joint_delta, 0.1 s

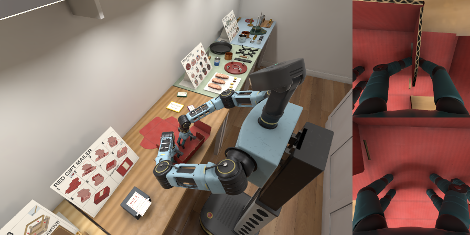R joints 62 13 -93 67 67 -72 -31, 482 -40 18, 0 0 -100, 0 100 0, 71, tips 19 -43 131, 19 44 131, -19 42 131, -19 -42 131. L joints 62 25 -93 74 75 -74 -37, 458 114 18, -13 1 -99, -1 100 1, 0, tips 18 10 132, 19 -4 124, -19 -60 131, -19 50 131. Torso joints 766. Base. Camera 21 534 1059, 46 -51 -73, -78 -62 -7

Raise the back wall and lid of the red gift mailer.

R529522503537521477506501t500498500i500501500m500503500r500498500 L491499498491497514492501t503490492i500512494m500500500r500498501 B500500500
